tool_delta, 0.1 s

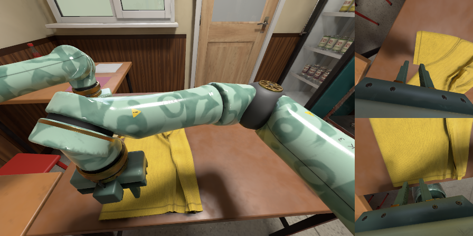R -111 321 119, 2 100 0, 99 -2 12, 27. L -256 321 347, 3 100 1, 89 -3 46, 27. Base. Head -6 40. Camera 392, 0 64 77, 100 0 0

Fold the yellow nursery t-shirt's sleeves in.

R495475512501500501500 L518508511501501498500 E500500
